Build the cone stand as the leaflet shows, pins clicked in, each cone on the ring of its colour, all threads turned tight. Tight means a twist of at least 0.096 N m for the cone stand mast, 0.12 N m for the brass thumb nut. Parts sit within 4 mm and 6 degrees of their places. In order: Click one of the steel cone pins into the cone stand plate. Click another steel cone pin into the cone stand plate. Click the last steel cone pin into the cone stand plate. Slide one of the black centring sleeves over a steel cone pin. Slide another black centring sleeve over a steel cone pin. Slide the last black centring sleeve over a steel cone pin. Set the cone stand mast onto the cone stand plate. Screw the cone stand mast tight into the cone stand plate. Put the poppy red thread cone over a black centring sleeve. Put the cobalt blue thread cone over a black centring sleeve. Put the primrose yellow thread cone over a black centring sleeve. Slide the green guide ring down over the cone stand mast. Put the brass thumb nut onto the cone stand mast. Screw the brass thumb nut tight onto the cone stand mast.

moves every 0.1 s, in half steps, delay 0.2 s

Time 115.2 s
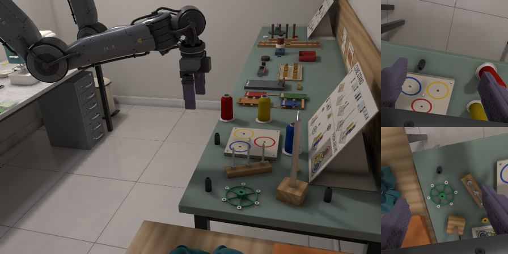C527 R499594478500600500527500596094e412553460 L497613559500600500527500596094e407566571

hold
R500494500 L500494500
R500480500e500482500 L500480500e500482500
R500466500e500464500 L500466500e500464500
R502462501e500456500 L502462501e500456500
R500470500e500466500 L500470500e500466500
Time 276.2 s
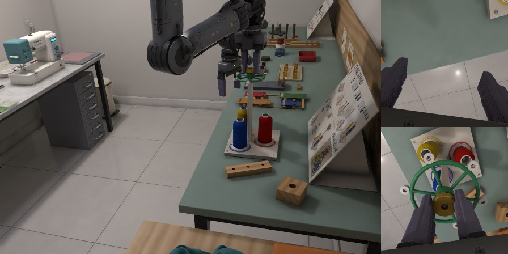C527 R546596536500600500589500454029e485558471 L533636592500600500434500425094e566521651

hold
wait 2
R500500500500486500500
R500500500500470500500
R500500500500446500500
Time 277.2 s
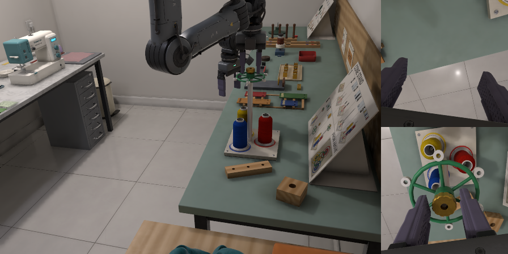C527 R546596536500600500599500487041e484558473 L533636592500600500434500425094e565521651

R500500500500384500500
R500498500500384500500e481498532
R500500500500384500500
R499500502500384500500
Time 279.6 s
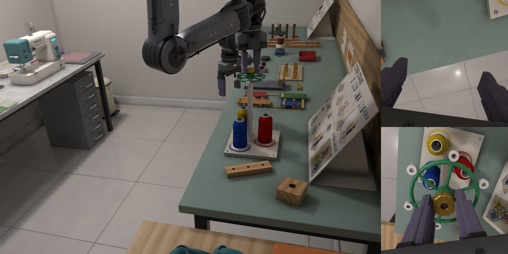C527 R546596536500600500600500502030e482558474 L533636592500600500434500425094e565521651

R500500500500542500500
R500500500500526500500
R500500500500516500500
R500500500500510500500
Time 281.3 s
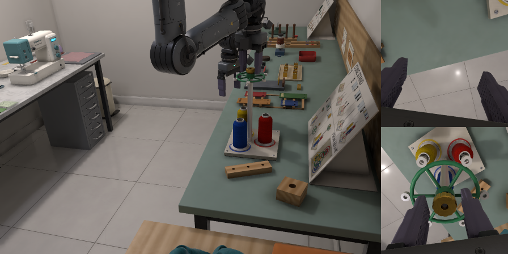C527 R546596536500600500581500441044e487558469 L533636592500600500434500425094e565521651

R503458459500500500540
R506452433500500500540
R506460412498500499540
R506474404498500499540
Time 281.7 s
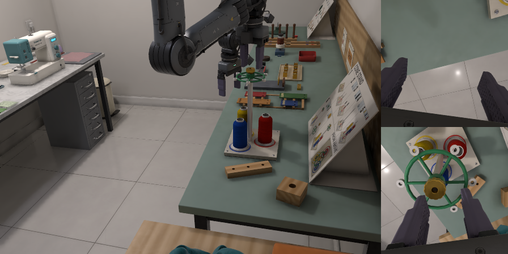C527 R546589530500600500581500441047e487557467 L533636592500600500434500425094e565521651

R508494398
R508512398
R509528403
R507538407
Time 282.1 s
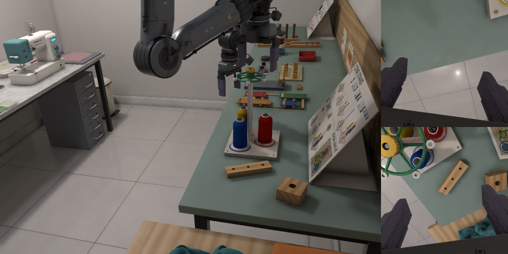C527 R548585508500600500581500441094e479555459 L533636592500600500434500425094e566521651

R507542417
R507538431
R505528454
R501518473
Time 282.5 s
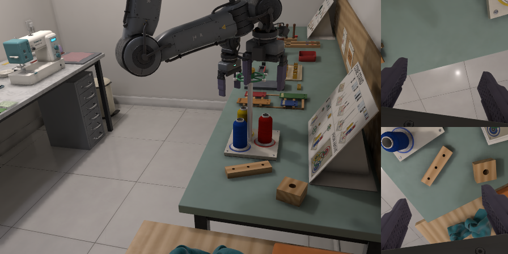C527 R549592489500600500581500441094e467553459 L533636592500600500434500425094e566521651

R501508488
R502504494500500500500
hold
hold
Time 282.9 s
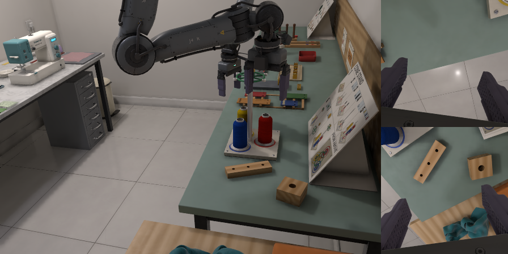C527 R550596483500600500581500441094e464553461 L533636592500600500434500425094e565521651

hold
hold
hold
hold
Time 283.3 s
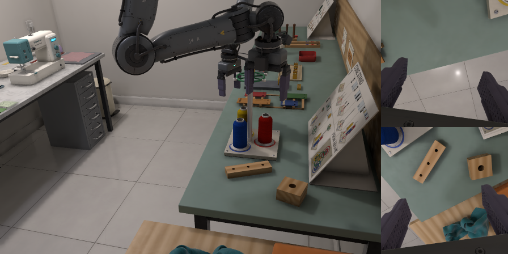C527 R550596483500600500581500441094e464553462 L533636592500600500434500425094e565521651

hold
hold
hold
hold
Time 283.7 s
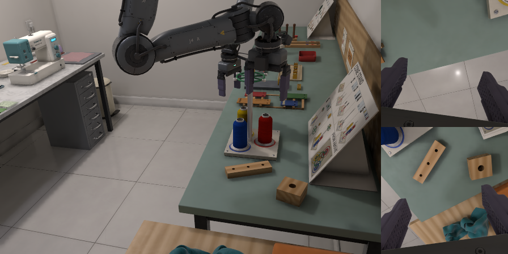C527 R550596483500600500581500441094e464553461 L533636592500600500434500425094e565521651

done
